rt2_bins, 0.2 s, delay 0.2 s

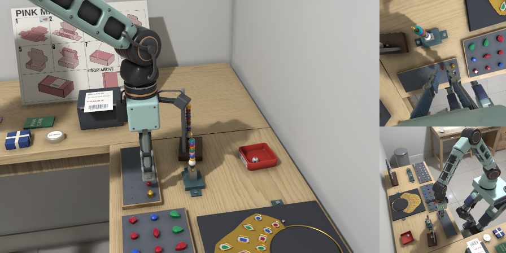R 496 60 62, -1 -1 -100, -11 -99 1, 22. Base. Camera 404 -637 594, 22 82 -52, 96 -27 -2

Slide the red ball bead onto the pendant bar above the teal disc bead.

0 128 128 128 128 128 128 214 128 128 128
